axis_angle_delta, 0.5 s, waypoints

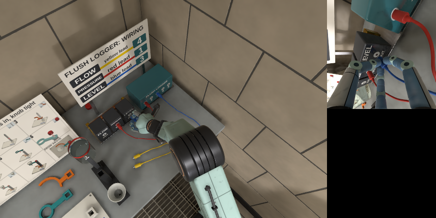R 620 -159 64, 79 5 -61, -61 14 -78, 9, tips 0 -9 143, 13 5 145, -12 4 145. Base. Camera 200 61 995, 34 -33 -88, -72 -70 -1

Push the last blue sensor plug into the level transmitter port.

position: 1.3 -0.1 0.0; gripper: 0.0; thumb: 0.0 0.2 -0.1; index: -1.3 -0.4 -0.6; middle: 1.2 -0.3 -0.6
base: 0.0 0.0 0.0
